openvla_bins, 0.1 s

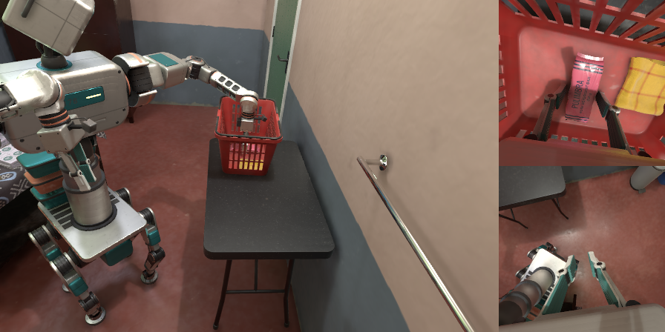R -458 41 859, 12 83 54, 6 54 -84, 30. L -25 -102 1620, -9 81 58, 0 59 -81, 70. Camera 896, 9 -81 -58

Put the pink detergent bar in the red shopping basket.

128 128 128 128 128 128 53 130 117 119 128 128 128 123
